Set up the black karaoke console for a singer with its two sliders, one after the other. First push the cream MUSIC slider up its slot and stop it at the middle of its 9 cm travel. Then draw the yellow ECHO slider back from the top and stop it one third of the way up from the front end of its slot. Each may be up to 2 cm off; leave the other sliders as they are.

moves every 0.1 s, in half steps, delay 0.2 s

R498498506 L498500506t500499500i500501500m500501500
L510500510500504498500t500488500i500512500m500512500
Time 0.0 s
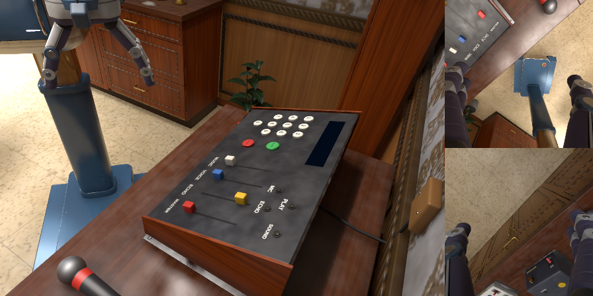C540 R351583306500600500597500525126t500425646i512574647m488574647e331498386 L453559360500600500403500475126t500575645i512426647m488426647e433475441

L526508518498510496500i500512500m500512500
L548518532498518492500t500489500i500511500m500511500
L570528546498526490500t500493499i500511499m500511499
L582534552498528488500t500494500i500511500m500511500
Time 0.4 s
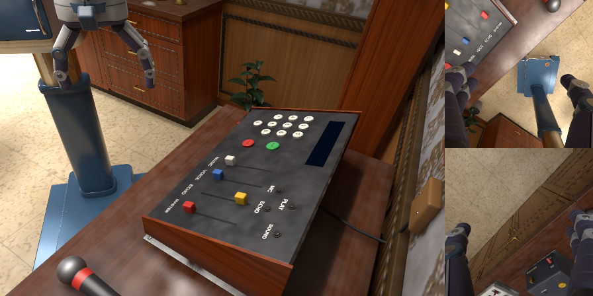C540 R351582305500600500597500525126t500425646i512574647m488574647e331498385 L459562363503600499402503483108t500563646i512438647m488438647e437474444

L586540554498528486500t500494500i500511500m500511500
L584542550498528486500t500494500i500512500m500512500
L582546548498528486500t500493500i500511500m500511500
L582552546498528484500t500492500i500505500m500505500
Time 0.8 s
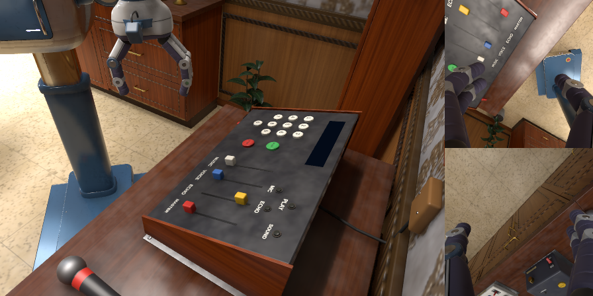C540 R351582305500600500597500525126t500425646i512574647m488574647e331498385 L476570373511599496401511504088t500556646i512451647m488451647e454476453

L580556544500528484500t500491500i500504500m500504500
L576562542500528486500t500491500
L570566538500528486500t500499500i500505500m500505500
L564574532500528486500t500489499i500513499m500513499
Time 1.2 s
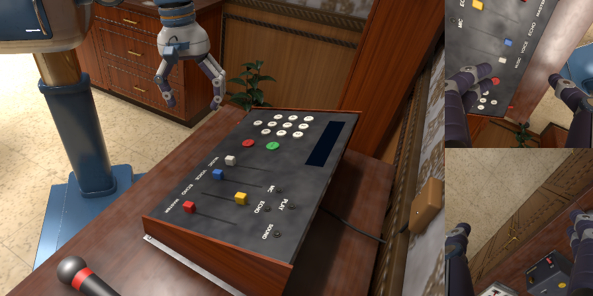C540 R351582305500600500597500525126t500425646i512574647m488574647e331498385 L493582381518598491405520525071t500546646i512458647m488458647e474485462

L554578524500528486500t500498500i500502500m500502500
L540572516500524488500t500487498i500506499m500506499
L528556512500518490500t500502500i500493500m500493500
L516534512500512494500
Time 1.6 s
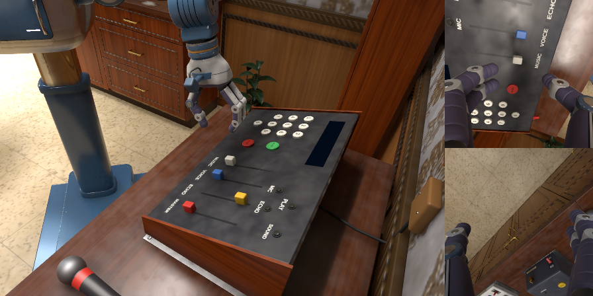C540 R351582305500600500597500525126t500425646i512574647m488574647e331498385 L504599383525596486415529544058t500539645i512465646m488465646e489500466

L506514514
L502500514502500498500
Li500499500m500499500
hold
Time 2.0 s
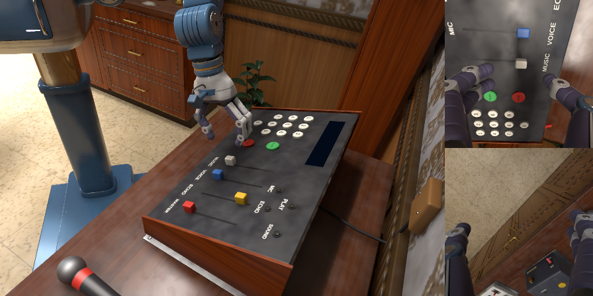C540 R351582305500600500597500525126t500425646i512574647m488574647e331498385 L506603383527595484418531549065t500542645i512459646m488459646e490502465

hold
hold
L502498516
L502498518
hold
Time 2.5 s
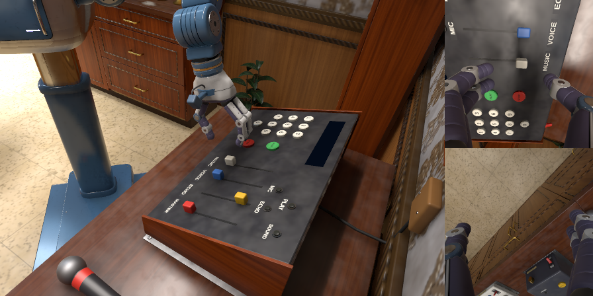C540 R351582305500600500597500525126t500425646i512574647m488574647e331498385 L506603383527595484418531549066t500542645i512459646m488459646e490502465

hold
L502500514
L508516510
L516536506
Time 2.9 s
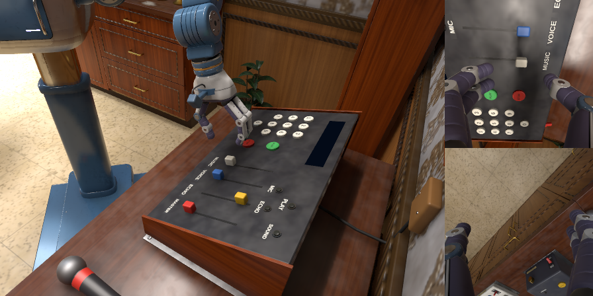C540 R351582305500600500597500525126t500425646i512574647m488574647e331498385 L506603383527595484418531549066t500542645i512459646m488459646e491502465

L522554502500500500500
L526558498
L534536494
L538508488
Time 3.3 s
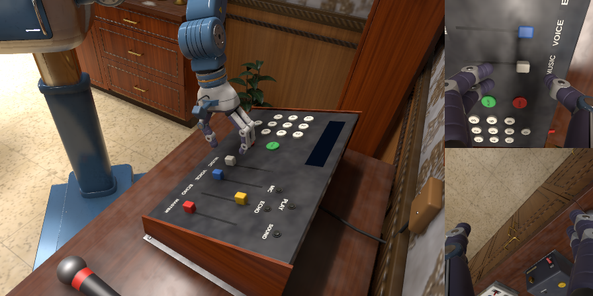C540 R351582305500600500597500525126t500425646i512574647m488574647e331498385 L509612381527595484418531549066t500542645i512459646m488459646e491506457

L538490488
L536484490
L536484492498500500500
L530484494
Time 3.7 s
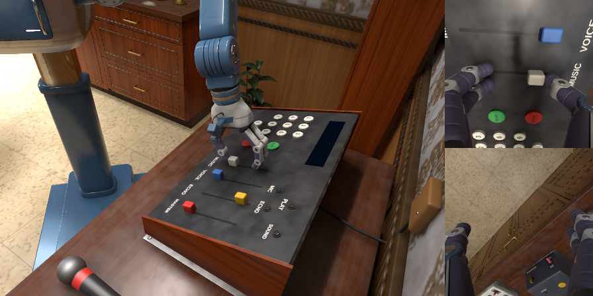C540 R351582305500600500597500525126t500425646i512574647m488574647e331498385 L518614376527595484418531549067t500543645i512459646m488459646e490506452

L518488500500500500500t500499500
L506494508
hold
hold
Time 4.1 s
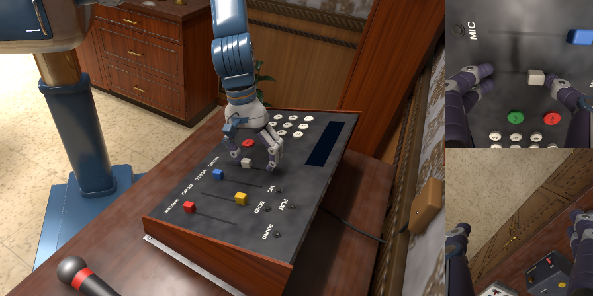C540 R351582305500600500597500525126t500425646i512574647m488574647e331498385 L523612373527595483419532549067t500543645i512459646m488459646e489507450

hold
Lt500499500
L494490514
L486474514
L476460502
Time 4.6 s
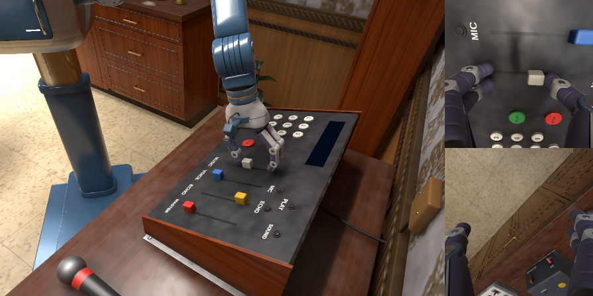C540 R351582305500600500597500525126t500425646i512574647m488574647e331498385 L523612373527595483419532549066t500542645i512459646m488459646e489506450

L466454484
L462462460
L462476438
L466496430
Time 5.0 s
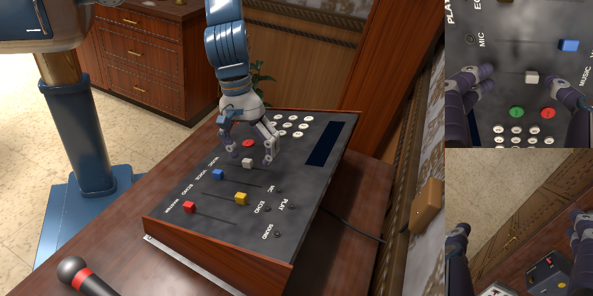C540 R351582305500600500597500525126t500425646i512574647m488574647e331498385 L518604369527595483419532549066t500542645i512459646m488459646e482500445

L472510432
L482522448
L496534472
L498540494
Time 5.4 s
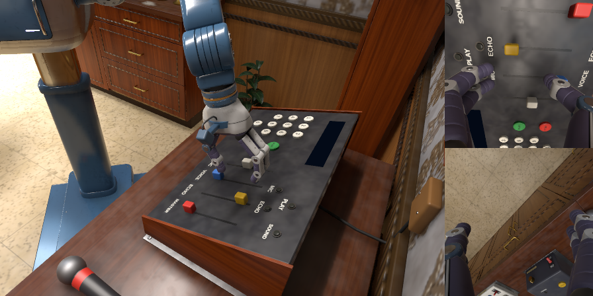C540 R351582305500600500597500525126t500425646i512574647m488574647e331498385 L511604352527595484419531549066t500542645i512459646m488459646e471501428

L486534512
L474526524
L468518530
L464514534
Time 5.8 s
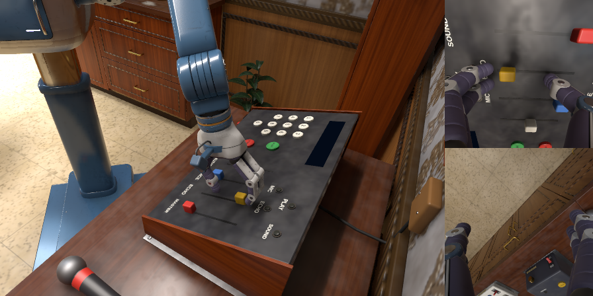C540 R351582305500600500597500525126t500425646i512574647m488574647e331498385 L508613350527595484419531549066t500542645i512459646m488459646e469505424

L464512534
L466512532
L470512530
L478508524
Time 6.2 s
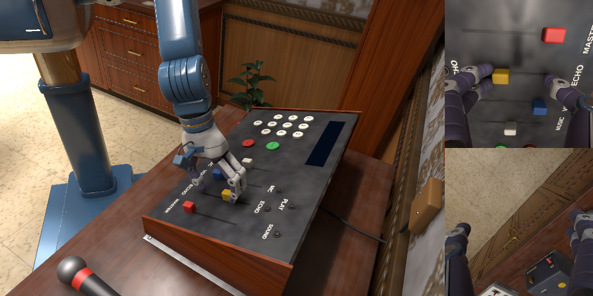C540 R351582305500600500597500525126t500425646i512574647m488574647e331498385 L501616355527595483419532549066t500542645i512459646m488459646e468502425

L490502518
hold
Li500501501
hold
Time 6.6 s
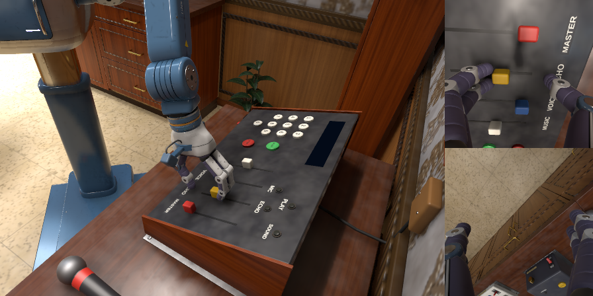C540 R351582305500600500597500525126t500425646i512574647m488574647e331498385 L496618357527595483419531549066t500542645i512458646m488459646e467501425

L500490510t500512500i500489500m500488500
L496474512t500520500i500479499m500481500
L488456516502498498500i500481499
L480438522i500489500m500490500
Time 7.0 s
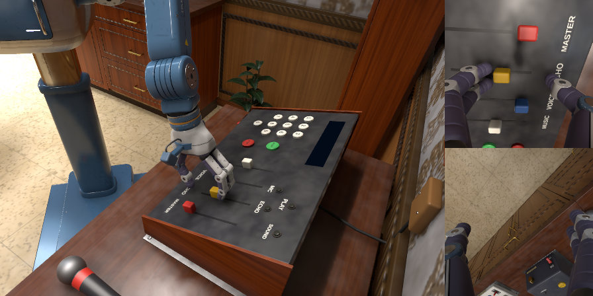C540 R351582305500600500597500525126t500425646i512574647m488574647e331498385 L496616357527595483419531549085t500551646i512450647m488449647e466499426

L472426526i500497500
L466424528
L458426532
L454434536500500500500
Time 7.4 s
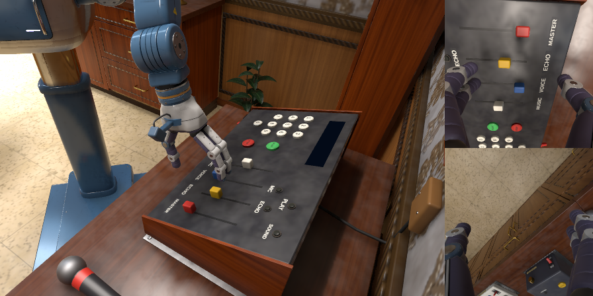C540 R351582305500600500597500525126t500425646i512574647m488574647e331498385 L490601361527595484419532549105t500561646i512439647m488439647e461489434

L458444534
L468458526
L482476518
hold
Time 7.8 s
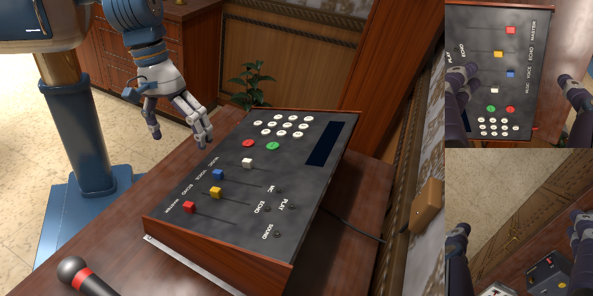C540 R351582305500600500597500525126t500425646i512574647m488574647e331498385 L481589366528595484419532549105t500562646i512439647m488439647e453480442

hold
hold
L502498506
hold
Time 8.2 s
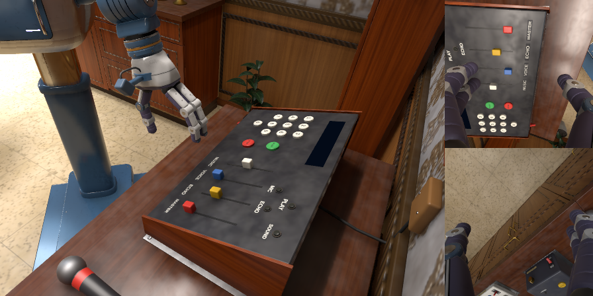C540 R351582305500600500597500525126t500425646i512574647m488574647e331498385 L480588367527595484419532549105t500562646i512439647m488439647e453479443

hold
hold
hold
hold
hold
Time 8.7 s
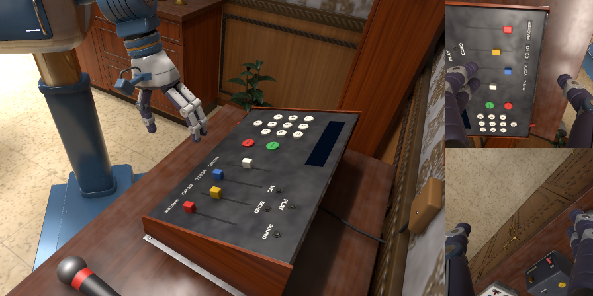C540 R351582305500600500597500525126t500425646i512574647m488574647e331498385 L480588367527595484419532549105t500562646i512439647m488439647e452479443

hold
hold
hold
hold
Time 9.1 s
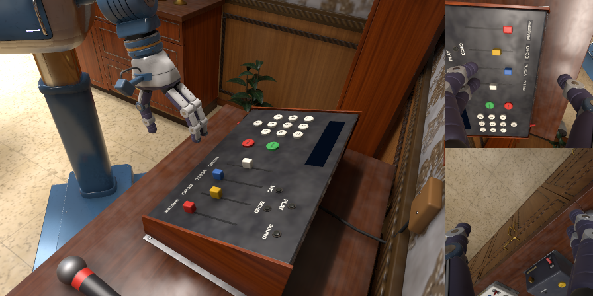C540 R351582305500600500597500525126t500425646i512574647m488574647e331498385 L480588367527595484419532549105t500562646i512439647m488439647e453479443

hold
hold
hold
hold
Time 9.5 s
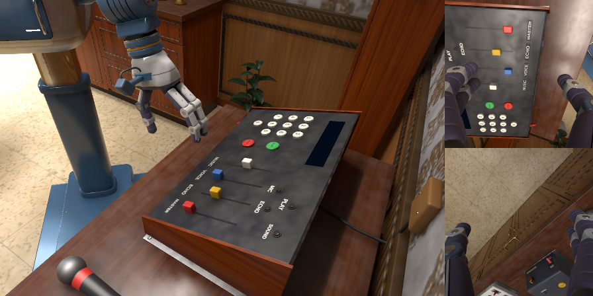C540 R351582305500600500597500525126t500425646i512574647m488574647e331498385 L480588367527595484419532549105t500562646i512439647m488439647e453479443

done
